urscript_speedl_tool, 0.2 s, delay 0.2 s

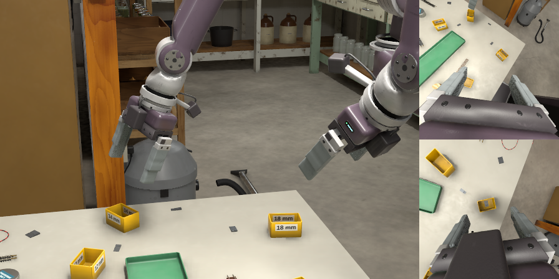R -151 443 1141, -37 93 -4, -65 -23 72, 94. L 185 344 903, -37 76 54, 79 -5 62, 94. Base. Camera 572, 0 33 95, 100 1 0

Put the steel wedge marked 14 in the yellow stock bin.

speedl(in_tool([-0.003, -0.002, 0.000, -0.02, 0.00, -0.01]), a=5) # right
rq_move(0) # right
speedl(in_tool([0.000, 0.000, 0.000, 0.00, 0.00, 0.00]), a=5) # left
rq_move(0) # left
set_base([0.000, 0.000, 0.00])
